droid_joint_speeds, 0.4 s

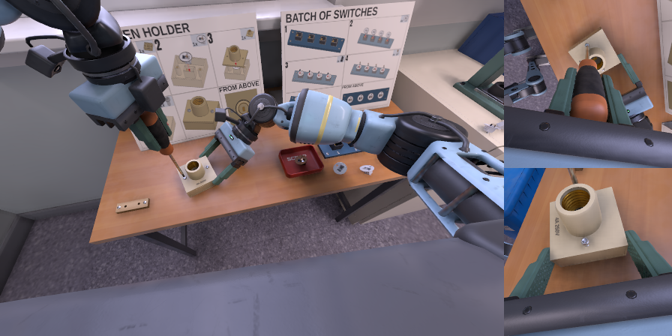R joints 108 20 -86 82 -55 56 -70, 495 72 26, -33 75 -57, 92 40 -1, 86. L joints 154 35 -104 110 -67 85 137, 469 138 186, 0 -1 -100, 92 -40 0, 29. Torso joints 269. Camera 224 -9 426, 54 -7 -84, -13 -99 0

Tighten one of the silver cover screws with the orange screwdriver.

[0.00, 0.00, 0.00, 0.00, 0.00, 0.00, 0.00, 0.30, 0.00, 0.00, -0.06, 0.02, -0.02, -0.07, -0.02, 0.99, -0.001]
